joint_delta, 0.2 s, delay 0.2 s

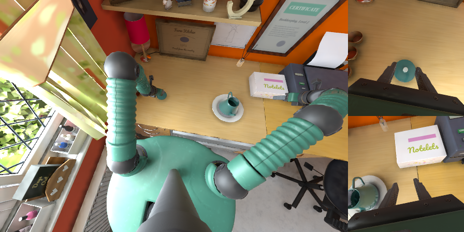R joints 39 58 -14 60 44 53 104, 589 -591 210, 48 6 -88, 13 -99 0, 45. L joints 2 46 -5 118 148 21 21, 570 216 91, 55 -8 -83, -13 -99 1, 55. Torso joints 629. Camera 90 7 870, 35 7 -93, 19 -98 0

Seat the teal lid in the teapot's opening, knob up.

R500499500502500498499500 L479506484492504495515500 T501
